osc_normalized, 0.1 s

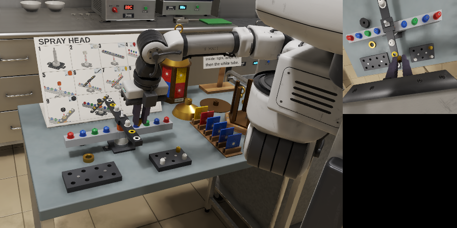R 647 -68 146, 20 -8 -98, -36 -93 0, 13. Base. Camera 76 507 590, 56 -69 -46, -75 -66 9

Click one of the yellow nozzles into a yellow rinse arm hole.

[0.007, 0.008, -0.038, 0.000, 0.000, 0.000, 1.00, 0.000, 0.000, 0.000]
